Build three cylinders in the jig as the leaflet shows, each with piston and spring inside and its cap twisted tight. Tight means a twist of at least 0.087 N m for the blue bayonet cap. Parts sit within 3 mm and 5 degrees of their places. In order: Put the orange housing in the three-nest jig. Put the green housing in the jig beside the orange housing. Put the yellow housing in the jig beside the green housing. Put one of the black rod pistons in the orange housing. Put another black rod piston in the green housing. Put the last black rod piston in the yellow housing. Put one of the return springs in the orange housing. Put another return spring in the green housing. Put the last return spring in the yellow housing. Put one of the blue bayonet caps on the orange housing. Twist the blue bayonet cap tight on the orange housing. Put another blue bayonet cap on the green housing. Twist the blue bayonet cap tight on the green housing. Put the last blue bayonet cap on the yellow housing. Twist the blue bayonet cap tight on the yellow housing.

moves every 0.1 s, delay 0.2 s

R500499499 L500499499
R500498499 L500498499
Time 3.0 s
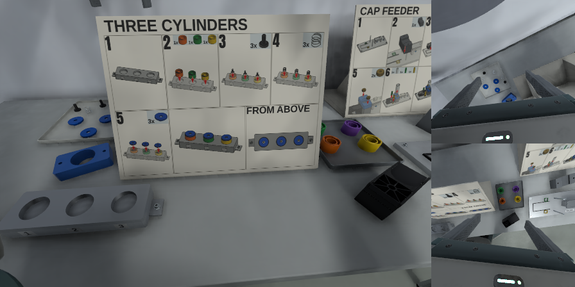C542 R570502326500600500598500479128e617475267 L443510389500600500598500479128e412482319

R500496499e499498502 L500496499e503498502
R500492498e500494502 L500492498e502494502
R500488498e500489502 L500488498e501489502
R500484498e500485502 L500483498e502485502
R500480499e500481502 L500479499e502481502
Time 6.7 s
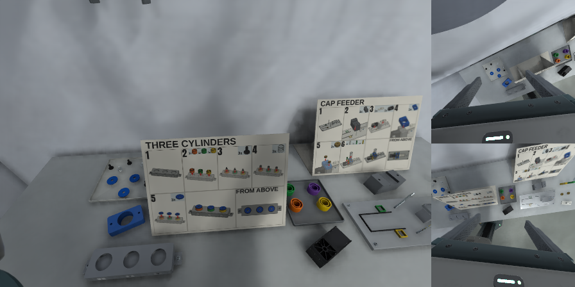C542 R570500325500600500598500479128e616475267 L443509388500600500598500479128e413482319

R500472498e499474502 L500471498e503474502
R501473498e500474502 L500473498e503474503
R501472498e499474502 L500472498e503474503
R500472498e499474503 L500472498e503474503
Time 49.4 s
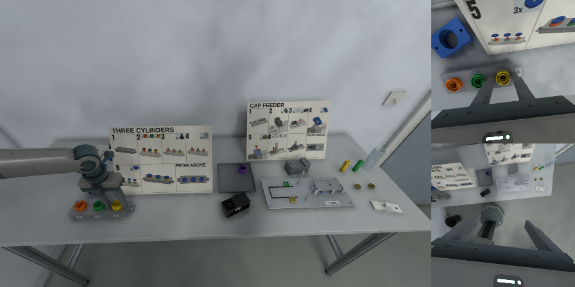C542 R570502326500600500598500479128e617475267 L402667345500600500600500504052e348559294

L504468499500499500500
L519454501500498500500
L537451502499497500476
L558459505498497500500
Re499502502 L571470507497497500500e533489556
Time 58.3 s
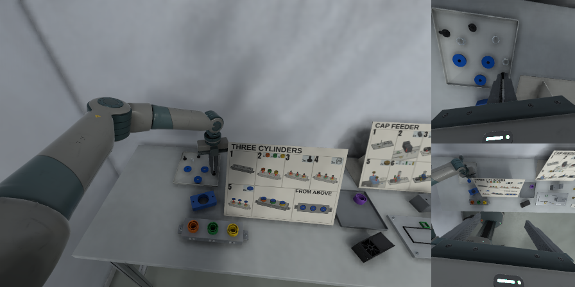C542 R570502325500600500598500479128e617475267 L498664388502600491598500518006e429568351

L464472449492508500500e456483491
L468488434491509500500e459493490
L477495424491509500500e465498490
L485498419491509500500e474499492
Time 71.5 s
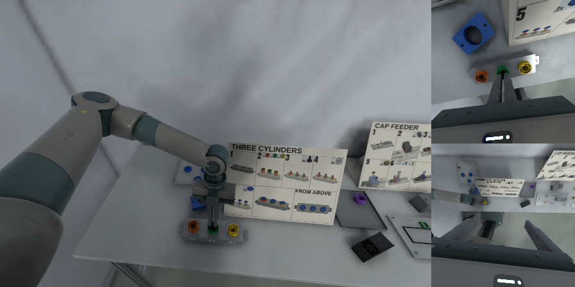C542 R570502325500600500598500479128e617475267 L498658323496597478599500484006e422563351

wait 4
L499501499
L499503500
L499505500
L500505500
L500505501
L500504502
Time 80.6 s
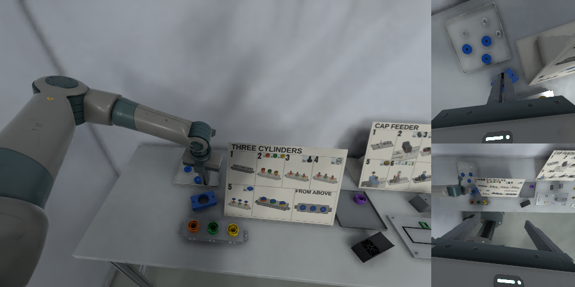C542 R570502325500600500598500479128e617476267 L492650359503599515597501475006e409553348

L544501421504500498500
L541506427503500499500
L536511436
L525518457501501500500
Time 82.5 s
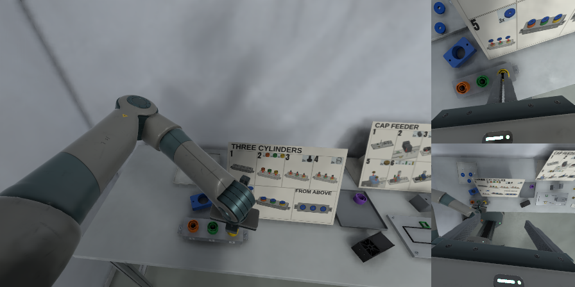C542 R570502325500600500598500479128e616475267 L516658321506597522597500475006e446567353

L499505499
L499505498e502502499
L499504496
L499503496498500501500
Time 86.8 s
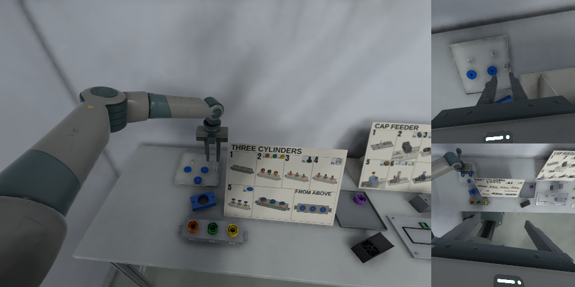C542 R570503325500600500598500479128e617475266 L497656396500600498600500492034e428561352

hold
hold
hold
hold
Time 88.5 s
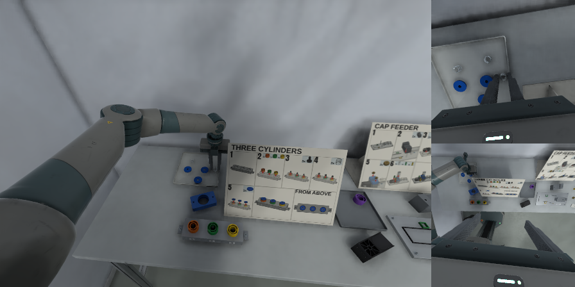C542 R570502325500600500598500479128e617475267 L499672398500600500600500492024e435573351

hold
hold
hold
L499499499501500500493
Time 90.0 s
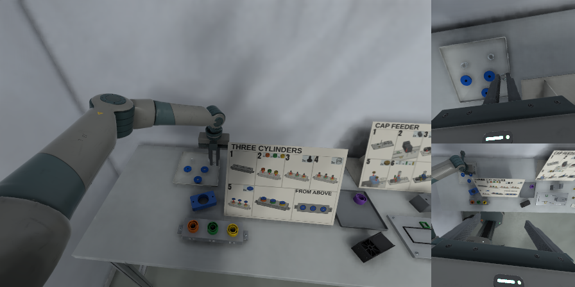C542 R570502325500600500598500479128e616475266 L497660396500600501600500492017e431565352

L468486422
L478495414e460492489
L486498409e471496490
L488500408e478499492
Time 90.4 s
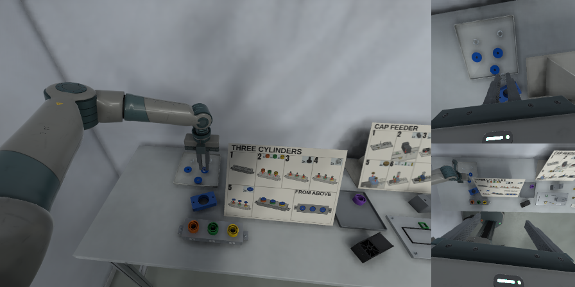C542 R570503325500600500598500479128e618476267 L486650373500600502600500492017e409556348

L488501407e481504493
L487504409e488508495
L488510415e495516497
Re499500503 L490516427e500520499
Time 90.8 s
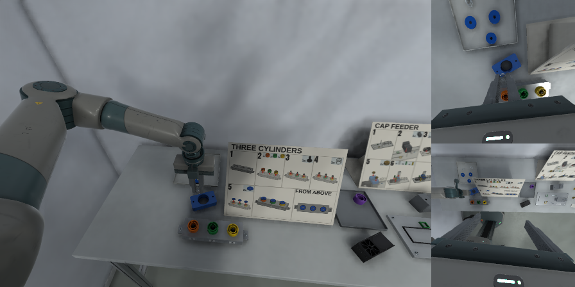C542 R570502325500600500598500479128e617475267 L483650347500600501600500492017e403554345

L493523451e503524500
L497525476e504523500
L499519492e503514500
L500510498
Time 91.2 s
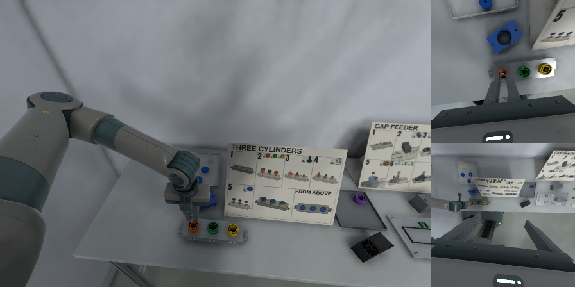C542 R570502326500600500598500479128e617475267 L480657325500600500600500492017e402562345

hold
hold
hold
hold
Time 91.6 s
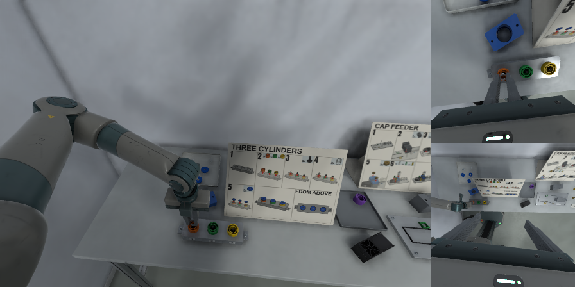C542 R570502325500600500598500479128e617475267 L480660325500600500600500492017e403564345

hold
hold
L501499500
hold
hold
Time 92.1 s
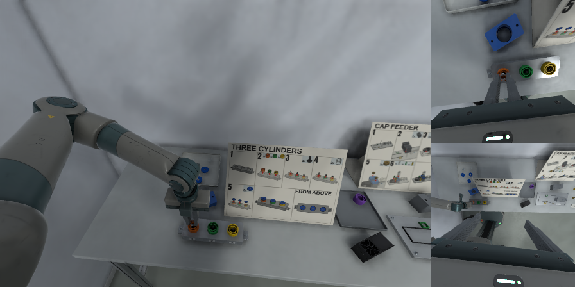C542 R570502325500600500598500479128e617475267 L480660325500600500600500492017e403564345

hold
L500500499
L500501498
L500503497
L500505497
L500506498
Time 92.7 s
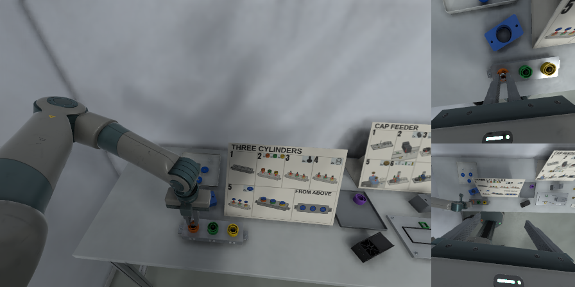C542 R570502325500600500598500479128e617475267 L480660325500600500600500492017e403564345

L500507499
L500507499
L500506499
L500505498
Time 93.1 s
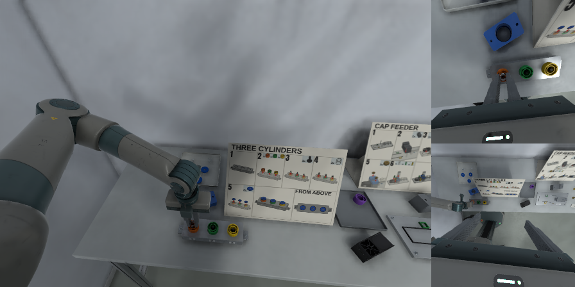C542 R570502325500600500598500479128e617475267 L480662325500600500600500492017e403566345

L500503499
L500502499500500500517
hold
hold
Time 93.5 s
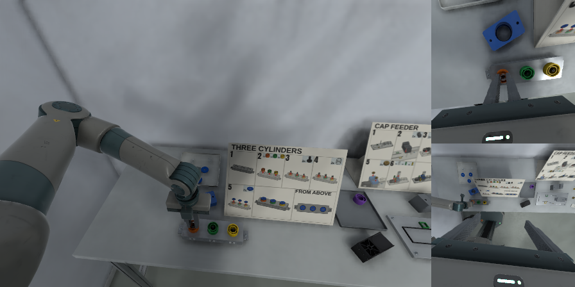C542 R570502325500600500598500479128e617475267 L480664324500600500600500492017e403567345

hold
hold
hold
L500485500
L501471505
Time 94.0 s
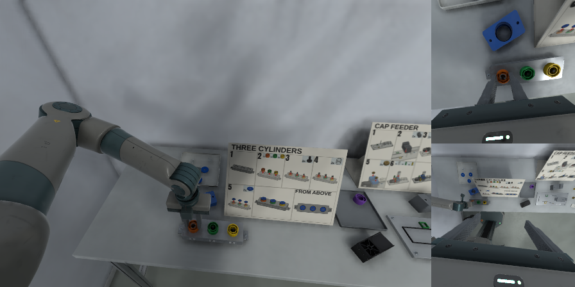C542 R570502325500600500598500479128e617475267 L480664325500600500600500492034e403567345

L503461524
L506462545e496466501
L509473565e502472502
L511485576e508481504
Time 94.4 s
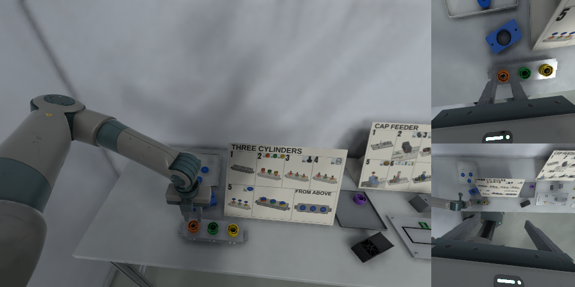C542 R570502325500600500598500479128e617475267 L481656329500600500600500492034e402562345

L512494581
L512498583
L512498582
L511499582e530503510
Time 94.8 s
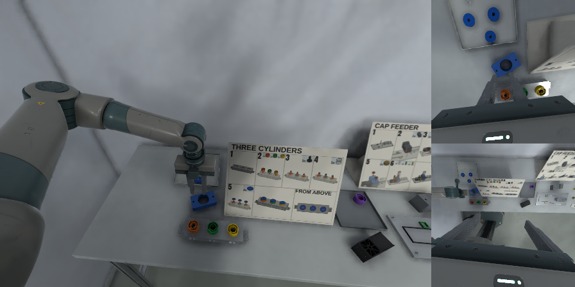C542 R570502326500600500598500479128e617475267 L485650357500600499600500492034e405554346

L511499582
L511500583
L511502581
L511507577
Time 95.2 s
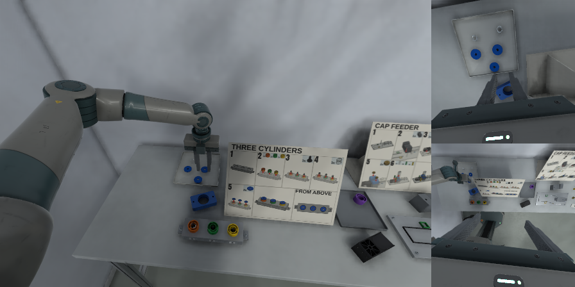C542 R570502325500600500598500479128e617475267 L488650385500600498600500492034e416556350

L509519564e553524507
L506531548e549528504
L504536531
L502533517
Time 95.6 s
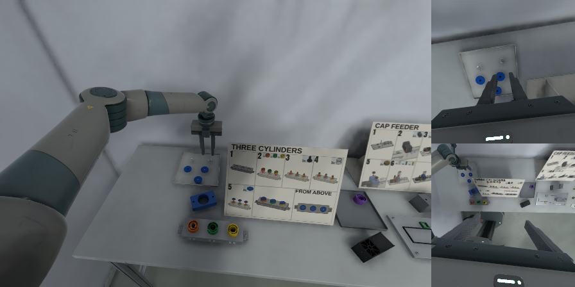C542 R570502325500600500598500479128e617475266 L491655408500600498600500492034e432563352

L500522507
L500512502
hold
hold
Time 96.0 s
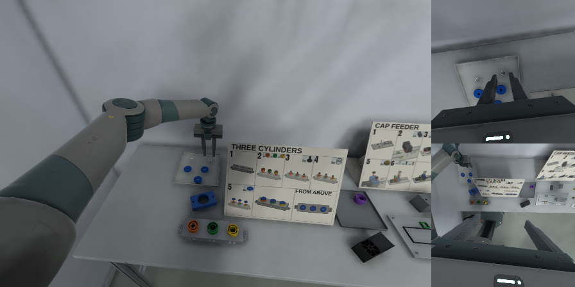C542 R570502325500600500598500479128e617475266 L492663413500600499600500492034e438569352

hold
hold
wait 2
L499498498
L498498497
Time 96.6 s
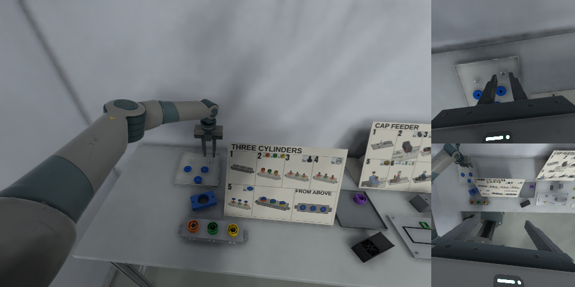C542 R570502325500600500598500479128e617475267 L492664413500600500600500492034e438569352

hold
L499499498
hold
hold
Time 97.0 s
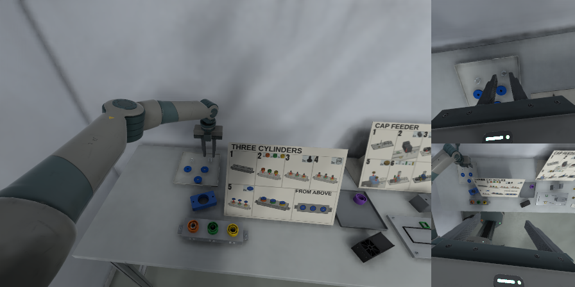C542 R570502325500600500598500479128e617475267 L492664413500600500600500492034e438569352

L500506498
L500513498
L500517498
L500516499
L500511499
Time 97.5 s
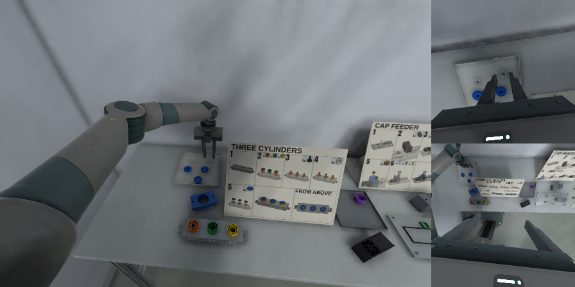C542 R570502325500600500598500479128e617475267 L492668412500600500600500492034e439572352

L500507498500500500491
L500503498
hold
L500500499
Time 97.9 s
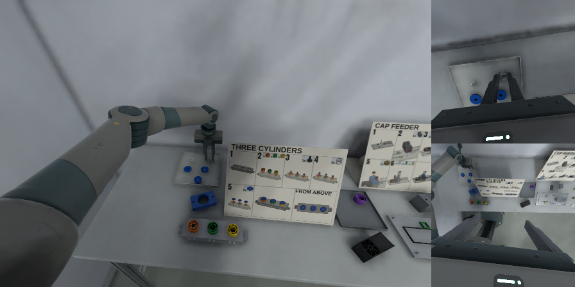C542 R570502325500600500598500479128e617475266 L492671412500600499600500492025e440574351

L500499499501500500487
hold
hold
hold
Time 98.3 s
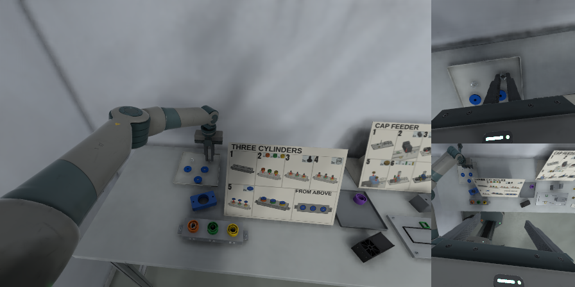C542 R570502325500600500598500479128e617475267 L492671412500600500600500492017e440574351

L499499499500500500493
L499499499500500500504
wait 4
L499483498
L499467495e492479503
L497449482e474466503
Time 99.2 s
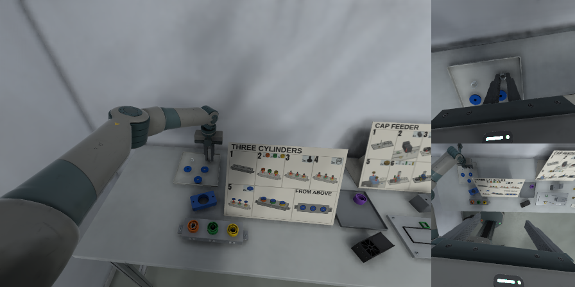C542 R570502325500600500598500479128e617475267 L492671413500600500600500492017e440574351

L494444465499501500500e461459500
L490453445499502500500e451464497
L487467430499503500500e448472493
L487481419e452480491
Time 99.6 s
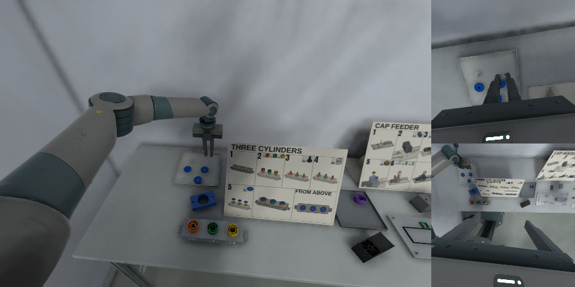C542 R570502325500600500598500479128e617475266 L491656406500600501600500492017e431564352

L489488414498502500500e458485490
L495492412498502500500e469490492
L503495411498503500500e483494495
L512497411e498497499
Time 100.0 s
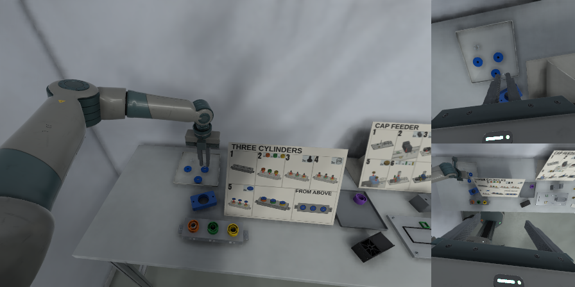C542 R570502325500600500598500479128e617475267 L488649381500600502599500489017e415555349

L518501411498503500500e510502503
L519504411e517508505
L518506412499503500500e524510507
L515511419499502500500
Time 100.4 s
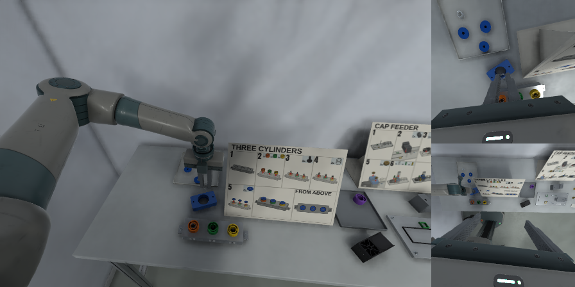C542 R570502325500600500598500479128e617475267 L492649348500600501599500486017e412554349

L513517429
L509523452
L505526475
L502521492
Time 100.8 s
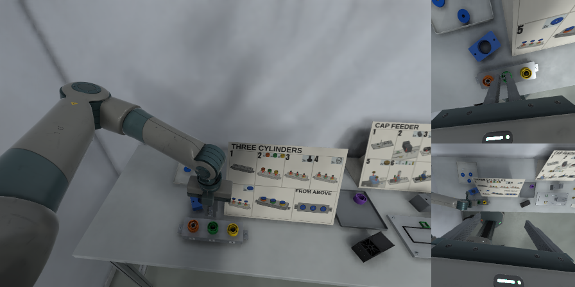C542 R570501325500600500598500479128e616475267 L497652326500600501599500484017e419557351

hold
hold
hold
hold
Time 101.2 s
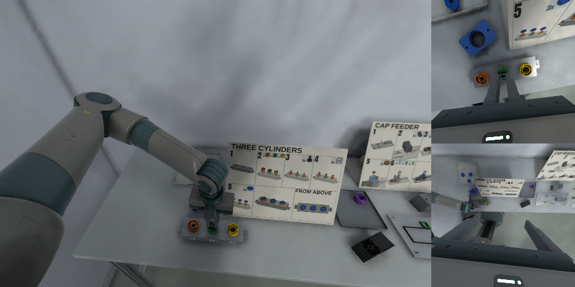C542 R570502325500600500598500479128e616475267 L498659323500600500599500484017e423564351

hold
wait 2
L500499500
hold
hold
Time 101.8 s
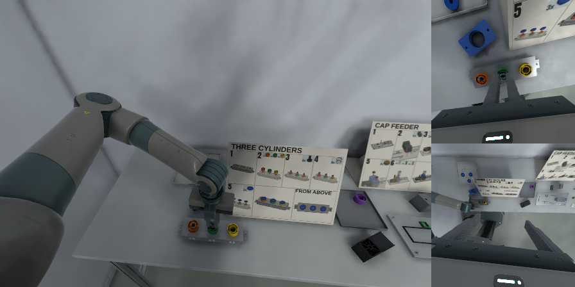C542 R570502325500600500598500479128e616475267 L498659323500600500599500484017e423564351

hold
L500500499
L500502498
L500504498
L499506498
L499506498
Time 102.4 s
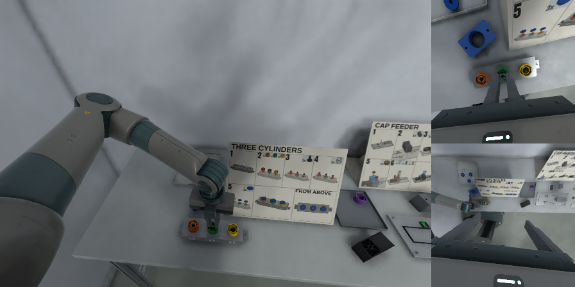C542 R570502325500600500598500479128e616475267 L498659323500600500599500484017e423564351

L499506498
L499506499
L500507499
L500506499
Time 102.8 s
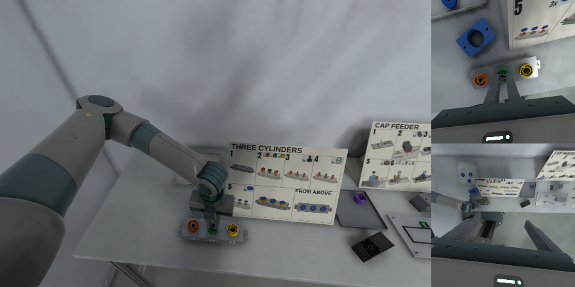C542 R570502325500600500598500479128e616475267 L498661323500600500599500484017e423566351

hold
L499501499500500500517
hold
hold
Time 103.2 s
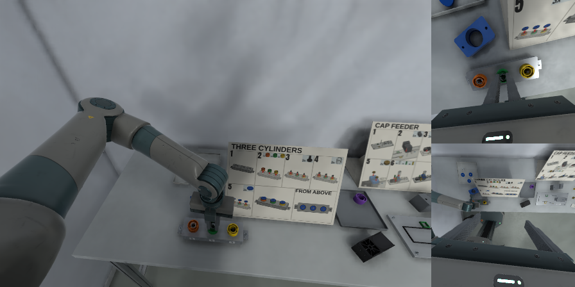C542 R570502325500600500598500479128e616475267 L498663323500600500599500484019e423568351

hold
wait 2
L499484501e499486501
L498470506e495475501
L492460526e482464499
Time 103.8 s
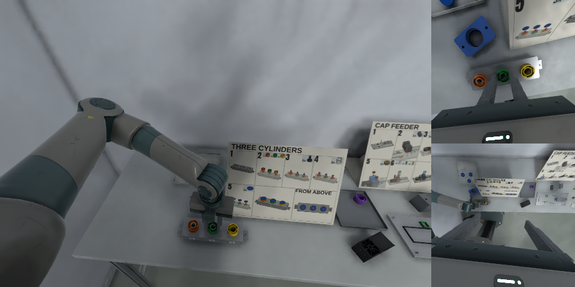C542 R570502325500600500598500479128e616475267 L498663323500600500599500484034e423568350

L484463546500499500500
L478475566500498500500
L474486576500497500500
L473495580
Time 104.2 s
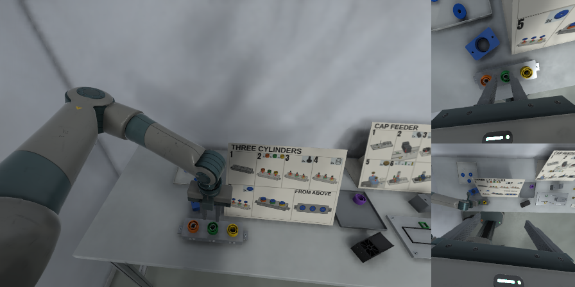C542 R570502325500600500598500479128e617475267 L496654330500600500599500484034e418559350

L472498581500497500500e479496494
L473499581e487497496
L473499582501497500500e494499498
L473498582e501502500
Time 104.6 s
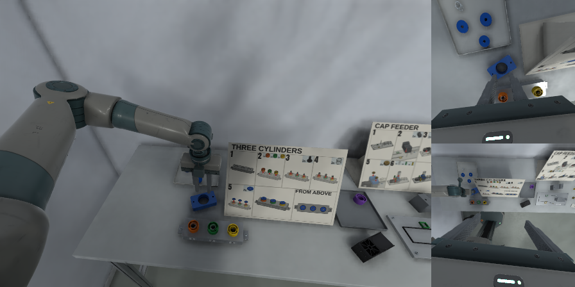C542 R570502325500600500598500479128e617475267 L487650356500600499599500487034e408555347

L473499582502498500500e508504503
L472502581502498500500
L474507578502498500500
L478519565501498501500
